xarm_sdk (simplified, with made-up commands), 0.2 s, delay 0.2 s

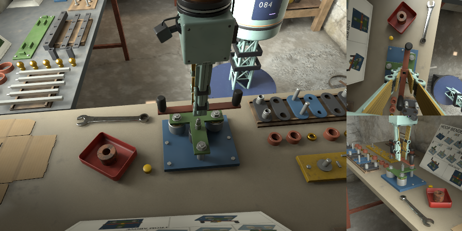R 789 -403 152, -2 1 -100, -100 -1 2, 25. Camera 1179 -469 562, -65 0 -76, 6 100 -5
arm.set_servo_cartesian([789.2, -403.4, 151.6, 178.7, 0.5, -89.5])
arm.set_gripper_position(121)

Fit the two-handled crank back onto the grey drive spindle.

arm.set_servo_cartesian([799.5, -404.6, 133.6, 179.9, 0.2, -89.4])
arm.set_gripper_position(2)
